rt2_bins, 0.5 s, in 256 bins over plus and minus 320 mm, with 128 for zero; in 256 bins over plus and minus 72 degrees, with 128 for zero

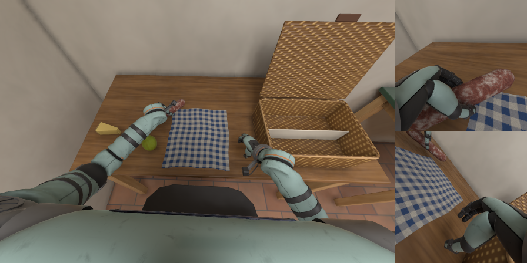R 333 -171 91, 17 4 -99, 96 24 17, 48, tips 12 9 104, 18 70 105, 3 70 105. L 543 173 54, 36 -40 -84, -69 -73 6, 35, tips 12 -14 104, 18 -62 105, 4 -61 105. Base. Camera 69 3 651, 51 3 -86, 5 -100 0

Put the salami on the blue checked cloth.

0 128 128 128 128 128 128 104 128 128 128 128 128 128 128 128 128 90 90 129 132 126 73 192 128 128 128 128 128 128 128 128 128 128 128 128
